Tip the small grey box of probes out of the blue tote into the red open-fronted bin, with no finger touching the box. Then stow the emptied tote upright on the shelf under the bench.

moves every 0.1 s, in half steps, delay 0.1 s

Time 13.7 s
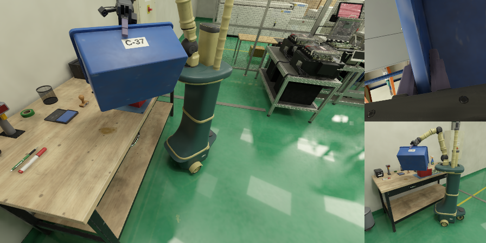C541 R455543406517548414473586543013e497485509

R593508450516480513500
R596506455514480515500
R599504461517478516500
R599508467518478516500
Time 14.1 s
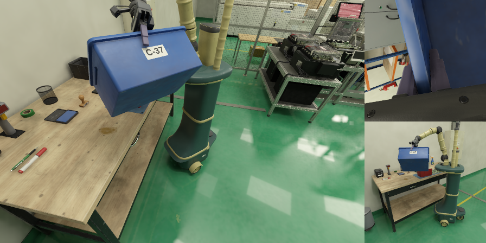C541 R479547393524562426454575548013e500486503

R598516473519478518500
R596524480517478520500
R592538487518476522500
R585554493518478522500
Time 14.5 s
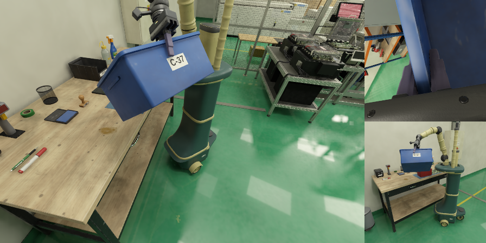C541 R497552388525573437438562548013e502486499

R575568496518480522500
R568576499516480523500
R561582503516480523500
R553586505516482523500
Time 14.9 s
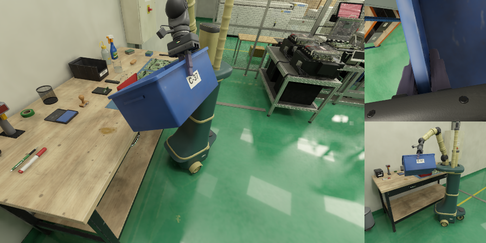C541 R514569386522582448422547542014e504488490

R547588505514484523500
R543590506514484523500
R536592505512484524500
R531594509513484526500
